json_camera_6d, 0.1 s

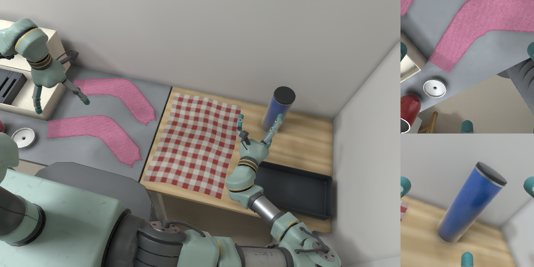R 210 -26 987, 39 -76 53, 92 35 -17, 140, tips 0 -78 147, 68 39 146, -68 39 146. L -440 -122 939, -4 48 87, 97 24 -9, 142, tips 0 82 147, 71 -41 147, -71 -41 147. Base. Camera 1010, 4 -48 -87
{"right": {"position": [0.210, -0.026, 0.987], "rotation": [0.056, -0.551, -0.832, 0.919, 0.354, -0.172], "gripper": 0.140, "thumb": [0.000, -0.078, 0.147], "index": [0.068, 0.039, 0.146], "middle": [-0.068, 0.039, 0.146]}, "left": {"position": [-0.440, -0.122, 0.939], "rotation": [0.257, -0.840, 0.478, 0.966, 0.244, -0.091], "gripper": 0.142, "thumb": [0.000, 0.082, 0.147], "index": [0.071, -0.041, 0.147], "middle": [-0.071, -0.041, 0.147]}, "base": [0.000, 0.000, 0.000]}

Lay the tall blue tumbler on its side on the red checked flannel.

{"right": {"position": [0.246, -0.024, 1.003], "rotation": [0.077, -0.530, -0.845, 0.830, 0.503, -0.240], "gripper": 0.140, "thumb": [0.000, -0.078, 0.146], "index": [0.068, 0.039, 0.146], "middle": [-0.068, 0.039, 0.146]}, "left": {"position": [-0.440, -0.122, 0.939], "rotation": [0.257, -0.840, 0.478, 0.966, 0.244, -0.091], "gripper": 0.142, "thumb": [0.000, 0.082, 0.147], "index": [0.071, -0.041, 0.147], "middle": [-0.071, -0.041, 0.147]}, "base": [0.000, 0.000, 0.000]}
